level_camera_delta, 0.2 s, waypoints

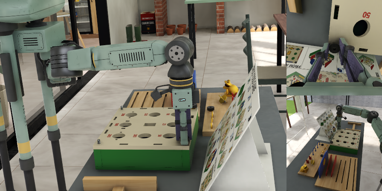R 78 508 1255, 0 100 0, 5 0 100, 25. Base. Camera 611, -2 29 96, 100 7 0

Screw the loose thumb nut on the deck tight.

R501499501500499500515 B500500500
